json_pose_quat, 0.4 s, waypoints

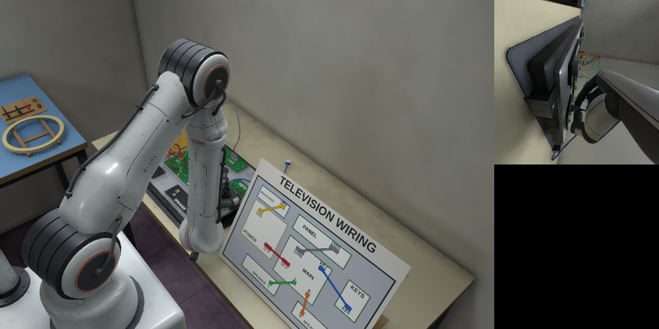R 541 228 49, 87 12 -47, -4 98 18, 0, tips 19 51 152, 27 81 157, 9 64 89, -15 61 80, -31 59 72. Base. Camera 9 -507 967, 47 58 -67, 78 -63 0
{"arm": {"position": [0.541, 0.228, 0.049], "rotation": [0.507, 0.028, 0.857, 0.087], "gripper": 0.000, "thumb": [0.019, 0.051, 0.152], "index": [0.027, 0.081, 0.157], "middle": [0.009, 0.064, 0.089], "ring": [-0.015, 0.061, 0.080], "little": [-0.031, 0.059, 0.072]}, "base": [0.000, 0.000, 0.000]}

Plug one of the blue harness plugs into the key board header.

{"arm": {"position": [0.545, 0.228, 0.040], "rotation": [0.508, 0.036, 0.855, 0.101], "thumb": [0.028, 0.076, 0.140], "index": [0.031, 0.055, 0.141], "middle": [0.009, 0.064, 0.090], "ring": [-0.014, 0.061, 0.080]}}
